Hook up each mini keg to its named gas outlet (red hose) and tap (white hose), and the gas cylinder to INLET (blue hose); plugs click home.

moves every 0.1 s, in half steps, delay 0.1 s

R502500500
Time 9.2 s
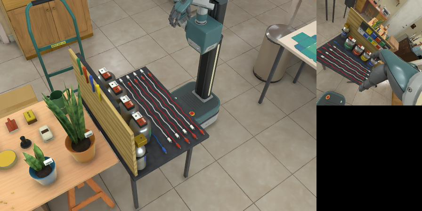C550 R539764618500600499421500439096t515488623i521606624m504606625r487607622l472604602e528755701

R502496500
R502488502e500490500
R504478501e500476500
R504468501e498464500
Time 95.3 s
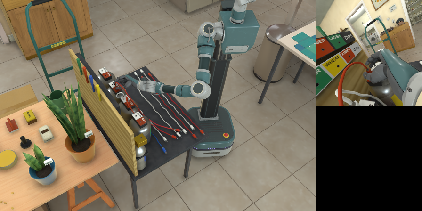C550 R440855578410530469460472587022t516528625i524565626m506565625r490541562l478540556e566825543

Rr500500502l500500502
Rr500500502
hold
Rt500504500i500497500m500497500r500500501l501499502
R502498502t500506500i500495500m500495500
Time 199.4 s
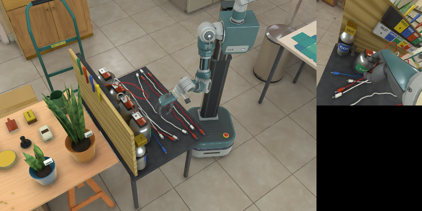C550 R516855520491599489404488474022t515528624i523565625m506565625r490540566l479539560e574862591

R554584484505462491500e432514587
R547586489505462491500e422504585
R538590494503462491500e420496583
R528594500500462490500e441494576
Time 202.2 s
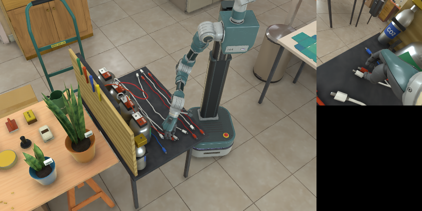C550 R525903518509599493439500421022t515528624i523565625m506565625r490540566l479539560e548860623

R497502496500506498500
R495504491500514498500
R497510492
R502514498
R502512502
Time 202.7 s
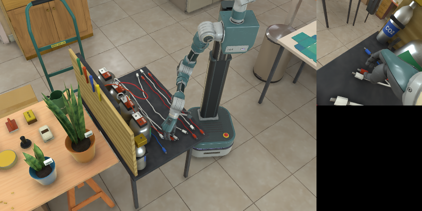C550 R524905516510599492434500425022t515528624i523565625m506565625r490540566l479539560e551861621

R502508502
R503506506
R508504511
R510502515
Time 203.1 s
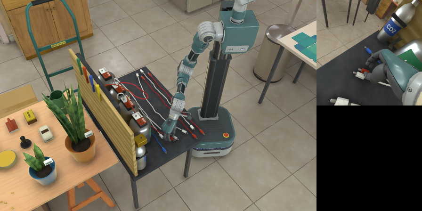C550 R524907517510599492434500425020t515530624i523565625m506565625r490540566l479539560e551861621

R510500515t500498501
R505504507
R500508500t499498501
R500514498
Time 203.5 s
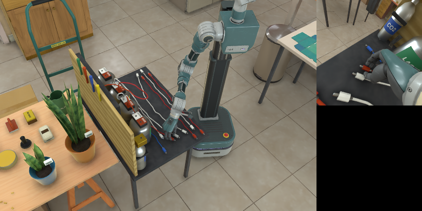C550 R526908519510599492434500425022t515528625i523565625m506565625r490540566l479539560e552861623

R500516500
R502512502
Rt500501499
Rm500501501
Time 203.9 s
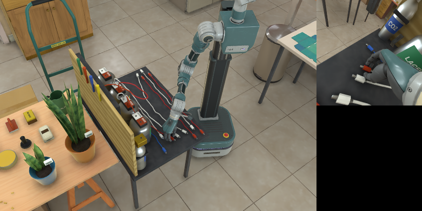C550 R525910518509599492434500425022t515527625i523565625m506564625r490540566l479539560e552861623

hold
Rm500502501
R503504504
hold
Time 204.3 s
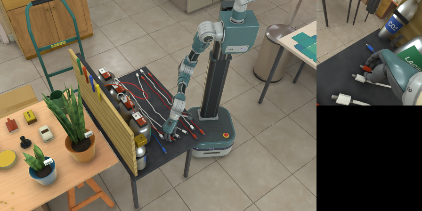C550 R525910518509599492434500425021t515529624i523565625m506564624r490540566l479539560e552861623

Rt500502500i500498500m500500501
R502502502t500504500i500495500m500497501
R500502500
R503506504t500504500i500495500m500496500
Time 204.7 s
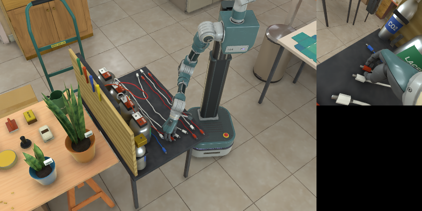C550 R525910518509599492434500425016t515531624i523562625m506563625r490540566l479539560e552861623

R503512508t500499500i500495500m500498500
R503514508t500501500i500499500m500500501
Rt501513496i499495498m500495499r500500498l500501498
Rt503526490i498489495m499490496r500500497l500500497
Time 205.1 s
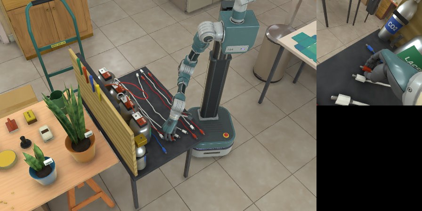C550 R525910518509599491435499424015t515531624i524559626m506561624r490540566l479539560e552861623

Rt504533485i497484493m499486493r500500497
R505512507t504531486m499486494r500500497l501500497
Rr500500497
Ri498483493r500500497l501501498
